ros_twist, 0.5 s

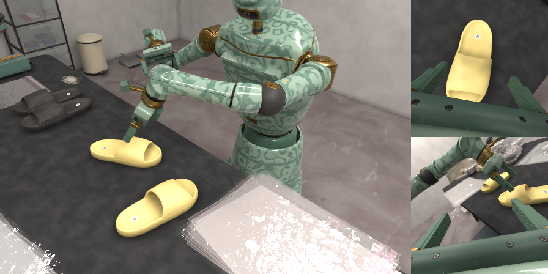R 474 -200 945, 51 84 -19, 82 -54 -19, 110. L 698 -73 861, 27 -46 -84, -84 -54 3, 110. Camera 1128 659 1419, -58 -57 -59, -70 71 0

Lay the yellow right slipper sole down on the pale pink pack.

right_twist: {linear: {x: 0.000, y: 0.000, z: 0.000}, angular: {x: 0.00, y: 0.00, z: 0.00}}
right_gripper: {position: 0.110}
left_twist: {linear: {x: 0.069, y: -0.062, z: -0.129}, angular: {x: -0.01, y: -0.01, z: 0.04}}
left_gripper: {position: 0.110}
